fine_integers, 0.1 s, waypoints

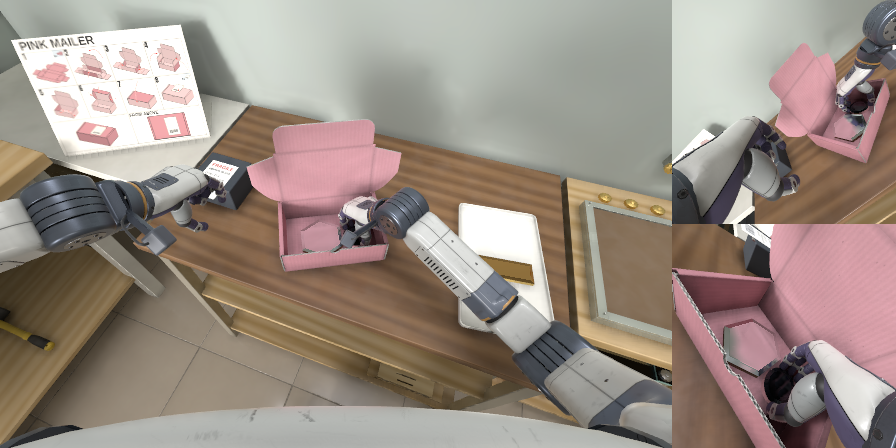R 547 -46 20, 2 1 -100, 84 54 2, 51, tips 16 12 125, 21 79 125, 4 78 126, -12 72 122, -28 74 109. L 475 224 203, 23 -12 -97, -86 44 -26, 28, tips 15 -17 124, 15 -76 126, 6 -44 75, -10 -41 65, -22 -39 60. Base. Head 0 55. Camera 123 0 657, 58 0 -81, 0 -100 0
54678,-4602,1979,14988,27456,294,5119,1580,1232,12459,2131,7903,12535,353,7799,12580,-1244,7163,12187,-2757,7390,10940,47475,22398,20299,-15523,25472,-3354,2775,1533,-1743,12410,1483,-7648,12552,640,-4388,7479,-1002,-4063,6547,-2157,-3864,5967,0,0,0,-9,9515

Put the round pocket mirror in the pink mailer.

54602,-4523,1958,14886,27577,268,3823,1480,1132,12459,2131,8003,12535,353,7899,12580,-1247,7181,12190,-2747,7463,10940,47482,22412,20284,-15479,25414,-3513,2855,1566,-1628,12518,1498,-7545,12523,561,-4418,7538,-1004,-4065,6562,-2134,-3866,5969,25,35,-8,-73,9504
